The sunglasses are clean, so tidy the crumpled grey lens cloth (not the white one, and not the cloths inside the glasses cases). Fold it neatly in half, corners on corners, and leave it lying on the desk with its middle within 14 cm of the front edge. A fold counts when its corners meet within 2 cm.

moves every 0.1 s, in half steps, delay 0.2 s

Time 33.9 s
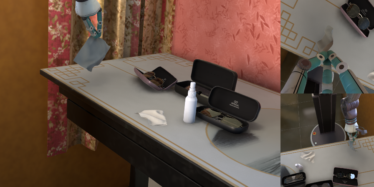C520 R473577586527590534553516416000t500494625i504502628m496502628e459468568

R504500521514528513500
Rt500516491i478487485m522487485
R499498497t500512494i484491490m516491490
Rt500510495i486492492m514492492
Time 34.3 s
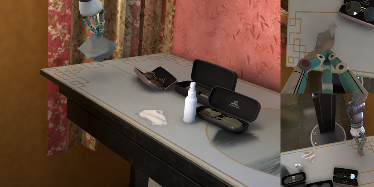C520 R475577594527589538518534408000t500494625i504502628m496503628e457469570

hold
hold
hold
hold
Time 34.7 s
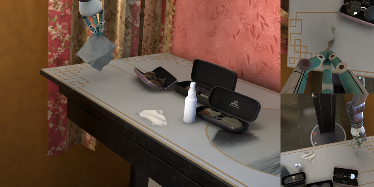C520 R474577595527588538518534408000t500494625i504502628m496503628e457469570

hold
hold
hold
hold
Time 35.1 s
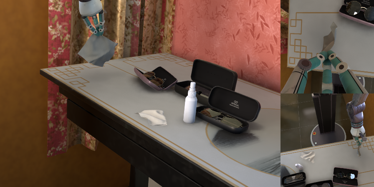C520 R474577595527588538518534408000t500494625i504502628m496503628e457469570

R502498497500500500500
hold
hold
hold
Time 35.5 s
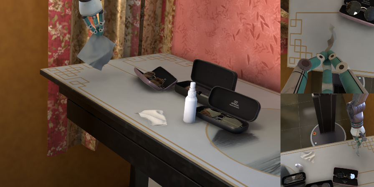C520 R474577595527588538518534408000t500494625i504502628m496503628e457469570

hold
hold
hold
hold
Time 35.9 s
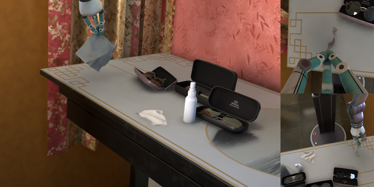C520 R474577595527588538518534408000t500494625i504502628m496503628e457469570

hold
hold
hold
hold
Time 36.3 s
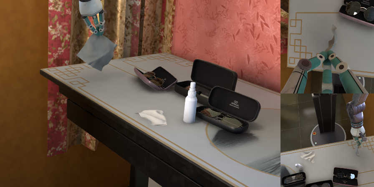C520 R474577595527588538518534408000t500494625i504502628m496503628e457469570

hold
hold
hold
hold
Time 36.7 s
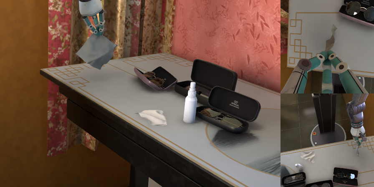C520 R474577595527588538518534408000t500494625i504502628m496503628e457469570

hold
hold
hold
hold
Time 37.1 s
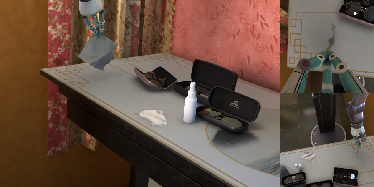C520 R474577595527588538518534408000t500494625i504502628m496503628e457469570

hold
hold
R500504496
R502520489502504501500
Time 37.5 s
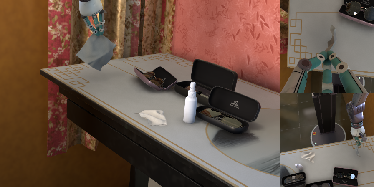C520 R474577595527588538518534408000t500494625i504502628m496503628e457469570

R503538483503508502500
R504552477502510504500
R504556473502512504500
R505552464503512502500
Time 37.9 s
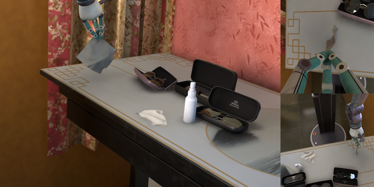C520 R475581593528588538515535408000t500494625i504502628m496503628e458473571

R508546451502512501500
R510540443500514500500
R510538439500514500500
R510538436500516500500
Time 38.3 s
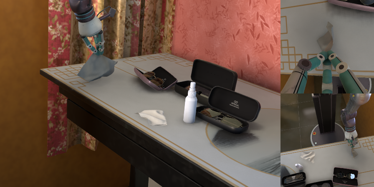C520 R476593586529588536506536407000t500494625i504502628m495503628e463485570

R511538434500516500500
R511536434500516500500
R511536434500518500500
R511534437500518500500
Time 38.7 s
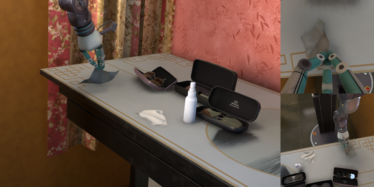C520 R478601574533588533496536407000t500494625i504502628m495503628e469495565

R510530439500518500500
R509526441500518500500
R509524445500518500500m515491491
R509522449500516500500t500510495i485491491m517490490
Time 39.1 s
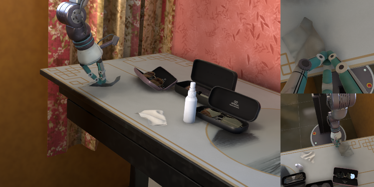C520 R480608561537588528484536408000t500494625i504502628m495503628e475504558

R508520454500514500500t500509495i487493492m515491491
R506514466500510500500t500505497i491495494m511494493
R504506481500506500500t500501498i497499495m504497494
R503500488500504500500t500492499i509505497m494503495
